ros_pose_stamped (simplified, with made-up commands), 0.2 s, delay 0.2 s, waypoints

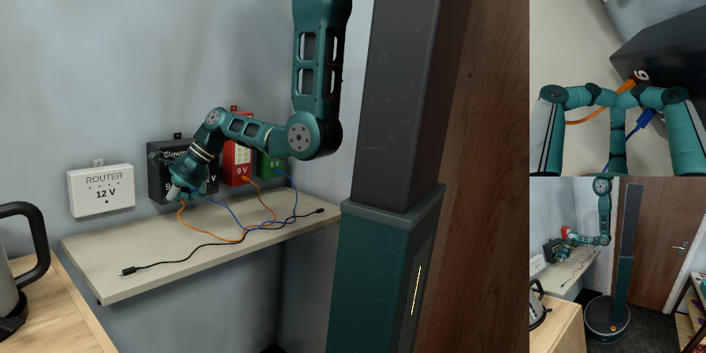R 438 9 87, 59 -14 -80, 18 -94 30, 0, tips 0 -9 137, 4 2 134, -9 5 137. Base. Camera -286 631 433, 56 -78 -29, -80 -59 5
pose: {position: {x: 0.4384, y: 0.0086, z: 0.0875}, orientation: {x: 0.938, y: 0.134, z: 0.297, w: 0.117}}
gripper: {position: 0.0000}
thumb: {thumb_x: 0.0000, thumb_y: -0.0094, thumb_z: 0.1367}
index: {index_x: 0.0043, index_y: 0.0025, index_z: 0.1344}
middle: {middle_x: -0.0086, middle_y: 0.0050, middle_z: 0.1372}
base: {forward: 0.0000, left: 0.0000, turn_left: 0.000}

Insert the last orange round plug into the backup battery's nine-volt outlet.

pose: {position: {x: 0.4357, y: 0.0089, z: 0.0882}, orientation: {x: 0.937, y: 0.134, z: 0.300, w: 0.119}}
gripper: {position: 0.0094}
thumb: {thumb_x: 0.0000, thumb_y: 0.0067, thumb_z: 0.1240}
index: {index_x: -0.0127, index_y: -0.0075, index_z: 0.1188}
middle: {middle_x: 0.0125, middle_y: -0.0071, middle_z: 0.1175}
